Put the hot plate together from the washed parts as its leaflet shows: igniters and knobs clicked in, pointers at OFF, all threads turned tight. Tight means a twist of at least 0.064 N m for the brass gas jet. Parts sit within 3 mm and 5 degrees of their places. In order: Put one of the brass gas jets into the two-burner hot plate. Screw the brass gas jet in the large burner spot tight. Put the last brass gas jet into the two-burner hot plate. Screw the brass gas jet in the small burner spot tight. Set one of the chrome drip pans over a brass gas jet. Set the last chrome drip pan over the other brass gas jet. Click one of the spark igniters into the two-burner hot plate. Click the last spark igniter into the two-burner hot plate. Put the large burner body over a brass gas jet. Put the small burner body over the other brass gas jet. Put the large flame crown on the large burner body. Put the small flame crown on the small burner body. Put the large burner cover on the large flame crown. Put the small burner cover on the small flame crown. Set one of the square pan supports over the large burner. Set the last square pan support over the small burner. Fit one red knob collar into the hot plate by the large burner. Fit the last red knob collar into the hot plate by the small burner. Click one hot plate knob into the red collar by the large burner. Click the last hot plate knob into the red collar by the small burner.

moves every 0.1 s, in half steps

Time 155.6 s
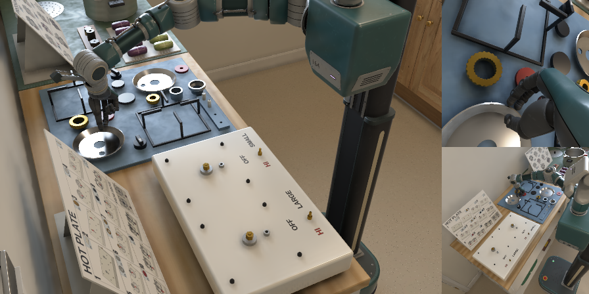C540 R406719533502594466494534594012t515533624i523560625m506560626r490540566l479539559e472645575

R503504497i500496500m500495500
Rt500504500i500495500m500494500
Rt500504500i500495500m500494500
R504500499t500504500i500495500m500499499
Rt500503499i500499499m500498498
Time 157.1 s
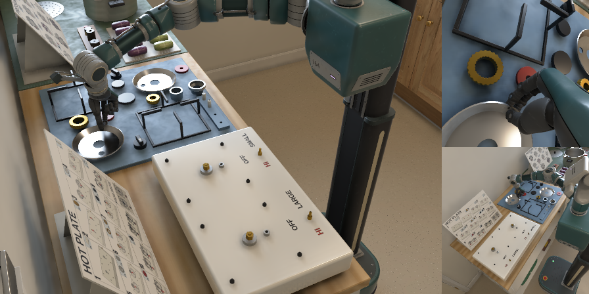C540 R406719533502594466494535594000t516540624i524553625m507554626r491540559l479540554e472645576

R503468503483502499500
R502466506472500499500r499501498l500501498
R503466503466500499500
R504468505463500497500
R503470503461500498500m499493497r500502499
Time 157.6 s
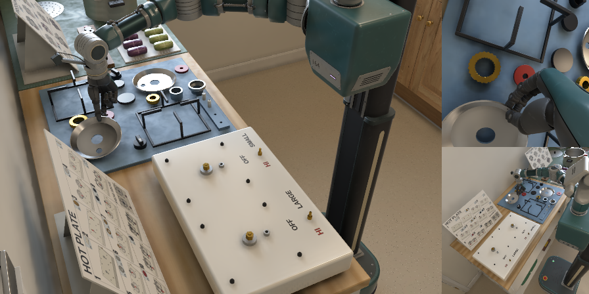C540 R406710533503583444495556582000t516539624i524553625m507552625r490542556l478542551e474644587

R504470501461498498500e514502544
R511466490466494499500
R520460477474486498500
R532454458485476499500
R542450442494468500500
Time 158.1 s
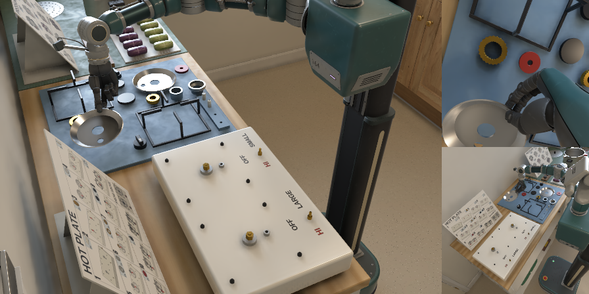C540 R410700529512565425490576565000t516539624i524553624m507552625r490543556l478542551e477643595

R549452431500464500500
R553460430502462499500
R553470430500462500500e487486466
R552476428500462500500e489486461
R552482428500462500500
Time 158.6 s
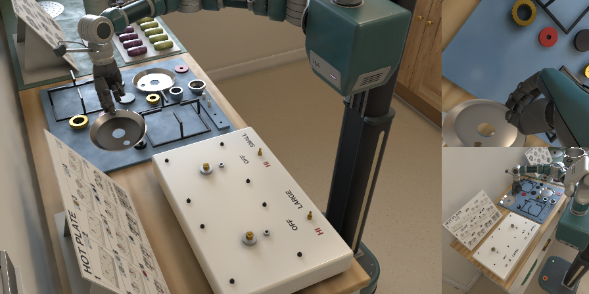C540 R422691513533566432471575559000t516539624i524553624m507552625r490543556l478542551e475639588

R552486428500460500500
R550484429500462500500t501517493m499495497
R550484433501464502500
R543486444501470502500
R531488460500478500500
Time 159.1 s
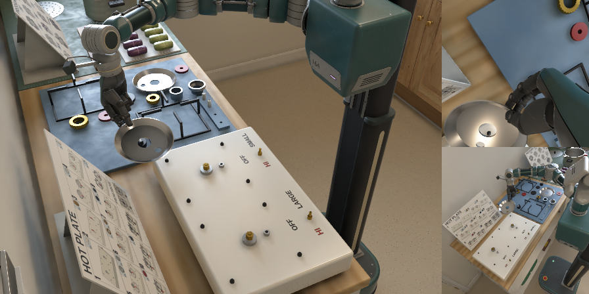C540 R437687494554567450451574545000t516539624i524553624m506552624r490543556l478542551e472639576

R518492477499488498500
R510496491
hold
hold
hold
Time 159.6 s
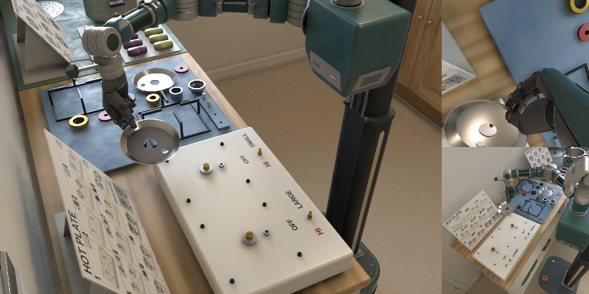C540 R439687491558567453449575543000t516539624i524553624m506552624r490543556l478542551e472639574

B500504500
B499514500
B498530500
B497544500
B496555500
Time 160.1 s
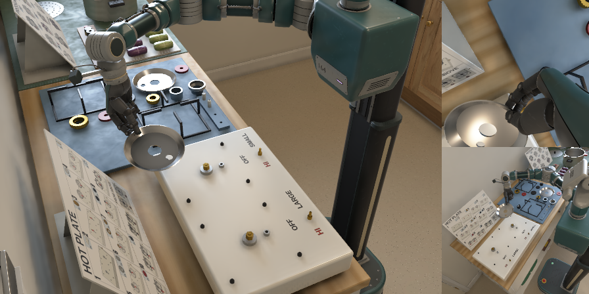C540 R444687483558566452449575543000t516539624i524553624m506552624r490543556l478542551e477638564

B495560500
B495560500
B496554500
B497544500
B498531500
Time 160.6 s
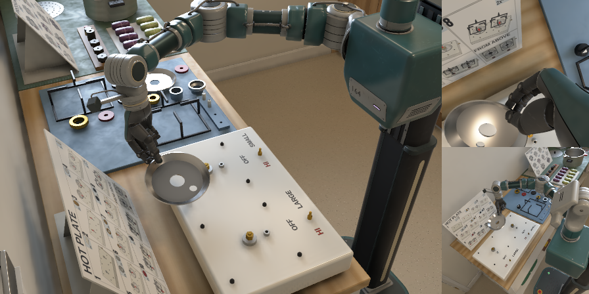C540 R459687458557567453449574543000t516539624i524553624m506552624r490543556l478542551e492639539

B499515500
Rt500518493m500495498
hold
hold
hold
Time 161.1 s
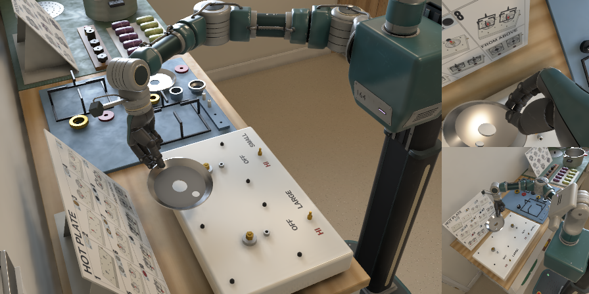C540 R460687455558566452449575543000t516539624i524553624m507553625r490543556l478542551e494639536

hold
hold
hold
hold
hold
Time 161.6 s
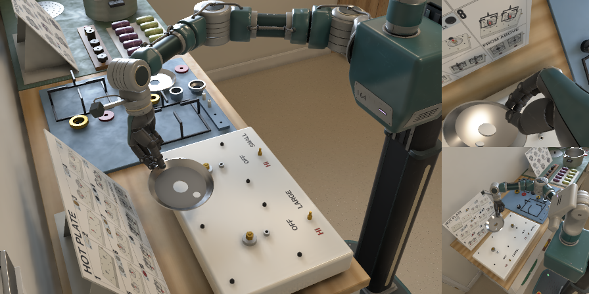C540 R461687454558567453449575543000t516539624i524553624m507553625r490543556l478542551e494639536

hold
R510498491500496500500
R517496480500490500500
R529496461500480500500
R539494447501472502500
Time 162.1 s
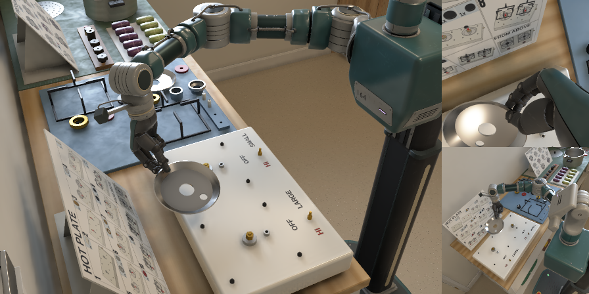C540 R465686449562567459445574537000t516539624i524553624m507553625r490543556l478542551e493639532

R547494438501468502500
R548492436501466502500
R550494433500464500500
R550494433498464501500e505494431
R552496433499464503500e510492429
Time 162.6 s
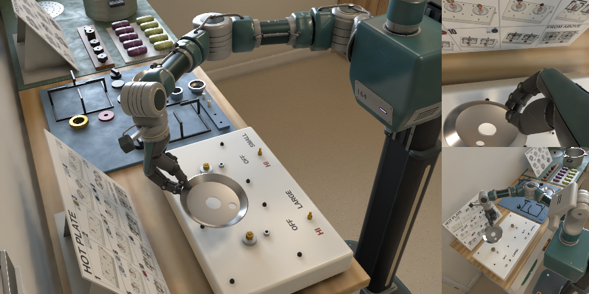C540 R478685432571568480435574518000t516539624i524553624m507553625r490543556l478542551e494638516

R552496433499466503500e512494429
R552498433501466502500
R550496433501466502500
R549508438501466502500
R545514445498470501500
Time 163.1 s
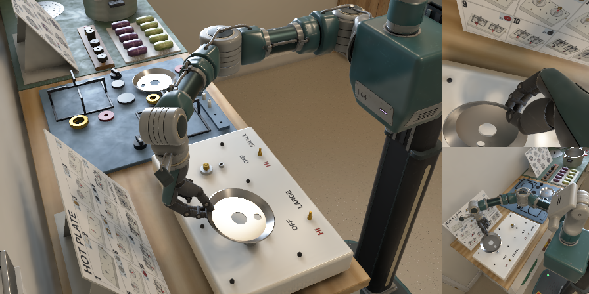C540 R490686416572569504431572497000t515539624i524553624m507553625r490543556l478542551e499637497

R533518460498480501500
R522518476498488501500t502518492i499495498m499495498
R511510490500494500500
hold
hold
hold
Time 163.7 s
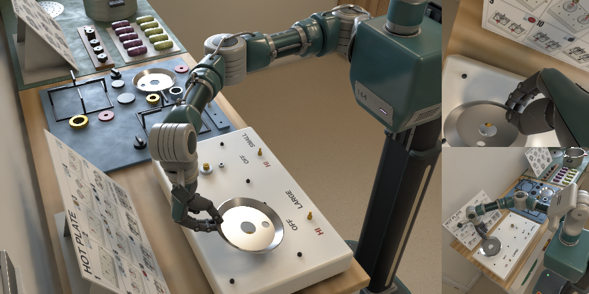C540 R494689412571569509431572491000t516540624i524553625m507553625r490543556l478542551e501639490

hold
R504504499500498500500
R506508498500496500500
R508516499500494500500
R508522499500494500500
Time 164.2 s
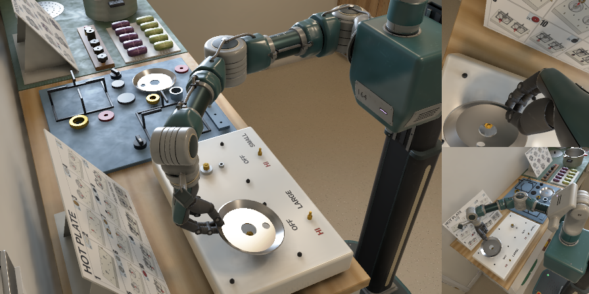C540 R495692412571569511431572489000t516540624i524553625m507553625r490543556l478542551e502640490

R508526499500496500500
R506524500500496500500
R504522501
R502522499e504504492
R502518499501500502500e503502497
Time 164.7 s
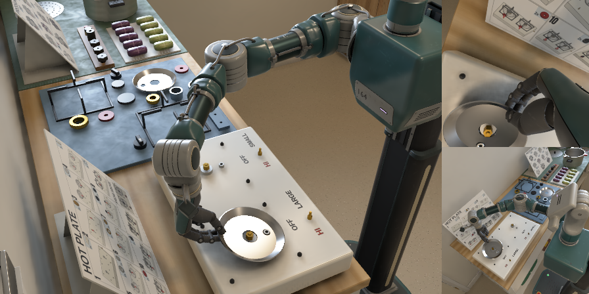C540 R495698412571569513432572487000t516540624i524553625m507553625r490543556l478542551e502643490

R502516499
R500514500499500503500
R500514500499500503500
R501514502
R502514499499500503500
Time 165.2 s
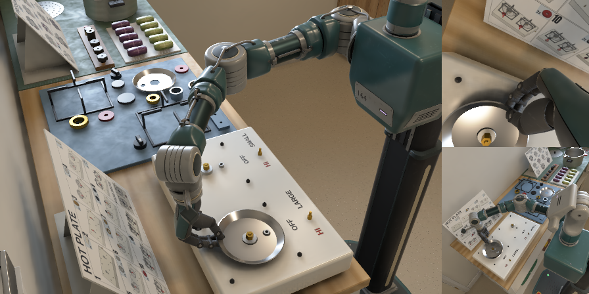C540 R494702412569571513430571487000t516540623i524553625m507553625r490543556l478542551e502645490

R502510499
R503506501501500502500
hold
hold
Rt501513495i498495498m500497499
R504502501t500504499i499498500m500499500
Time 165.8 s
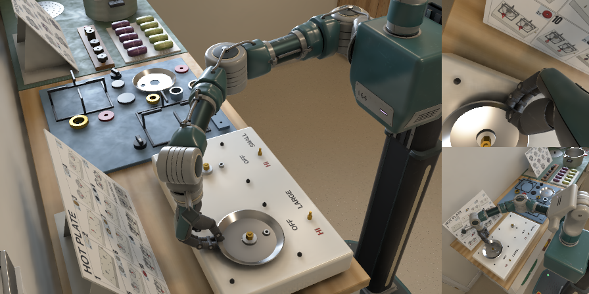C540 R494703412568572513429569487000t516540623i524553625m507552625r490543556l478542551e502645490

R504500501t500499500i500501500m500501500
R504498499i501502500m500502500
Rt500499500i501503500m500503500
Rt500499499i500503500m500504500
Rt500497499i500504500m500506500
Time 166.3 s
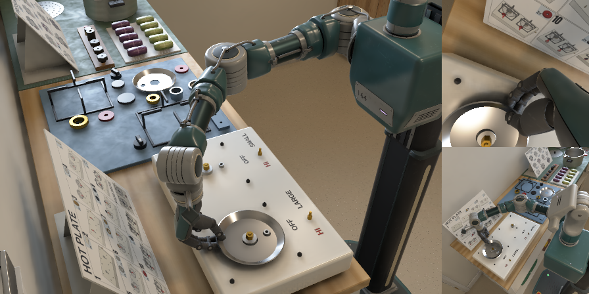C540 R494703412568572513429570487003t516537624i524556625m506554625r490543556l478542551e502645490

R503500501
Rt500499500m500507501
Rm500507502
hold
R498498501m501507503
R494490500m501508503
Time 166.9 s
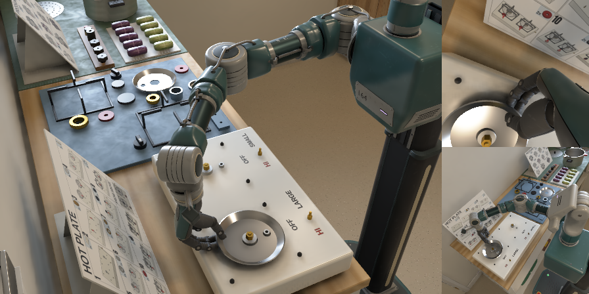C540 R494702412568572513429570487007t516535623i524559625m506557624r490543556l478542551e502645490

R489478497
R487466500m500504502
R486458515499498503500t500499501m499500500r500498504l500499503
R485460537499496504500t500498501i500501500m499498499
R478472566499494509500t499498501r500498507l501498506
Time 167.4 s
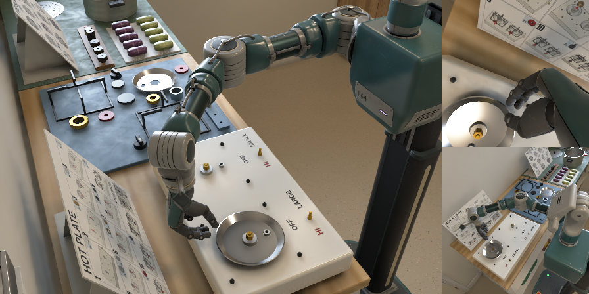C540 R490694415567573513429568486011t516534624i524559625m506563626r490542559l478541553e500641493

R471486592499490509500m500498499r500500504
R468496607497488511500i499501501r500500504l500500503
R467500612497488511500l500500502
R467500612497488511500r500500502l500500502
R469502611497488511500r500500502e495484607
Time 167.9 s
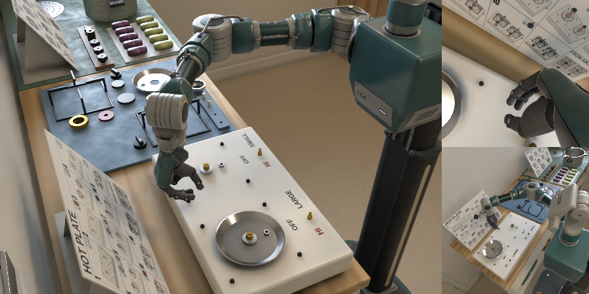C540 R480693442558580517424560477013t515533624i523561626m506561625r490541564l478539558e493640521

R470502607497488511500e501480601
R473500597497488509500r500499501
R479500572498492507500
R488498546497494505500
R496500520
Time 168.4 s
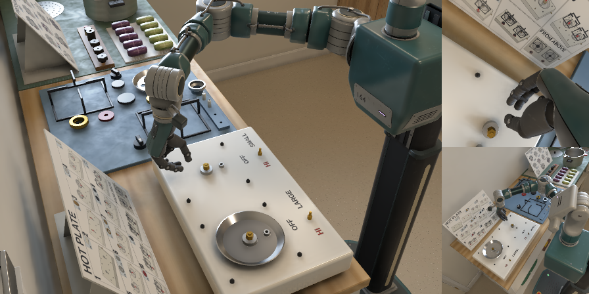C540 R473694464549585519421553468013t515533624i523561626m506561625r490540566l478539559e495638542

hold
hold
hold
hold
B500496500
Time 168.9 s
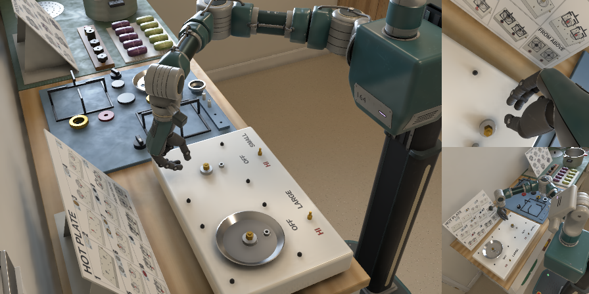C540 R473694465549585520422553468013t515533624i523561626m506561625r490540566l478539559e495638543

B500489500
B499481500
B499473500
B499466500
B499460500
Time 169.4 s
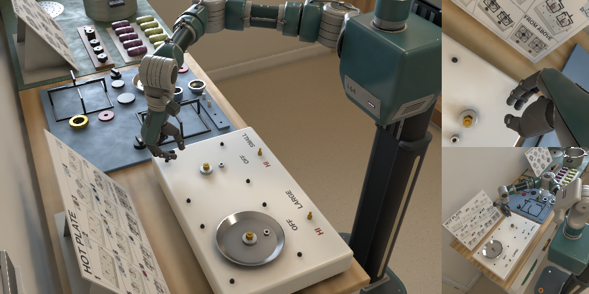C540 R468694477549585520422553468013t515533624i523561626m506561625r490540566l478539559e490638553

B499456500
B499452500
B499449500
B498447500
B498446500
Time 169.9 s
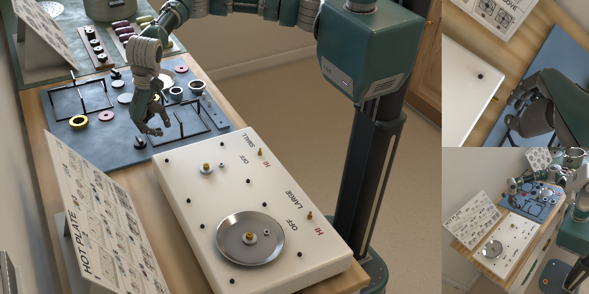C540 R457694501549585520422553468013t515533624i523561626m506561625r490540566l478539559e480638576

B498447500
B499449500
B499452500
B499455500
B499460500
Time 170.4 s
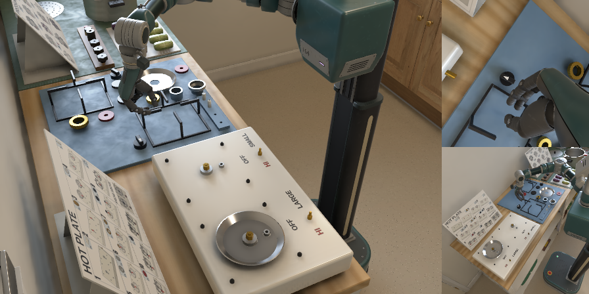C540 R446694524549585520422553468013t515533624i523561626m506561625r490540566l478539559e469638600

B499466500
B499473500
B499480500
B500488500
hold
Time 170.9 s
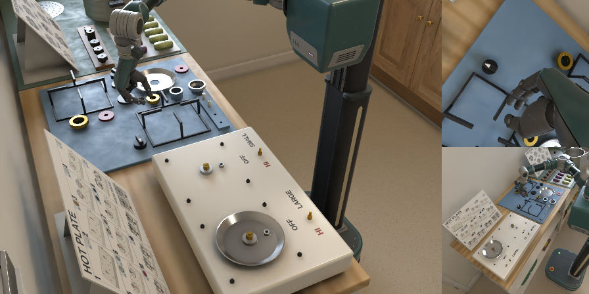C540 R442694535549585520422553468013t515533624i523561626m506561625r490540566l478539559e464638612

hold
hold
hold
hold
hold
